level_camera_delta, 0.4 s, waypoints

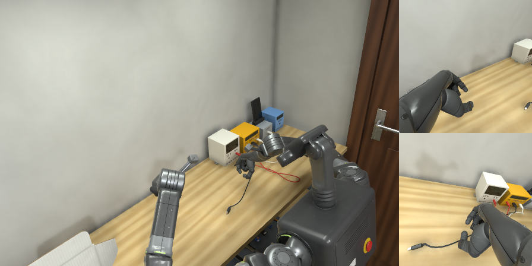R 112 921 1149, -31 93 -21, -44 6 90, 8, tips 17 30 106, 18 63 108, 6 43 74, -10 40 66, -21 39 60. L -145 781 906, 22 92 31, 69 8 -72, 14, tips 15 -26 125, 15 -68 126, 6 -43 74, -10 -40 66, -21 -39 60. Base. Camera 1012, -4 52 86, 100 7 0

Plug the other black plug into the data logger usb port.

R461521425504447504499t500500500i500500500m500500500r500500500l500500500 L500500500500500500499t500499500i500500500m500500500r500500499l500499500 B500500500
